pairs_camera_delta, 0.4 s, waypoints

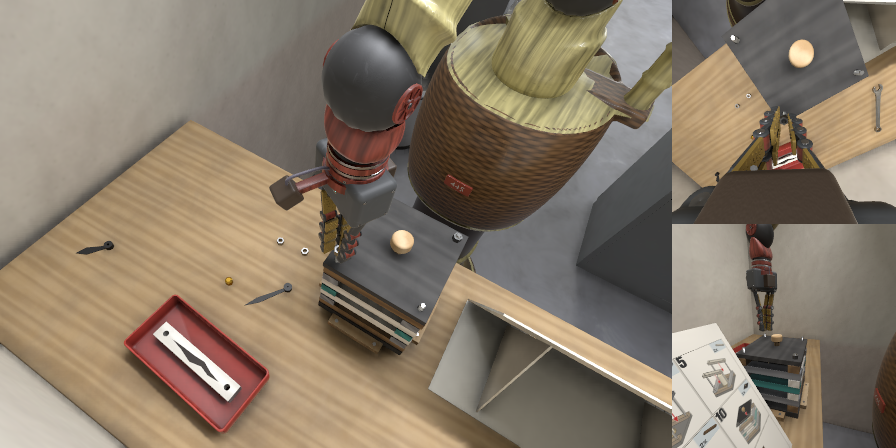R 6 31 557, -8 54 84, 49 75 -44, 12. Base. Camera 695, 8 -55 -83

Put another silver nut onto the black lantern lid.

position x=+0 y=+5 z=+7 grip=-6 | base forward=+0 left=+0 turn_left=+0.0
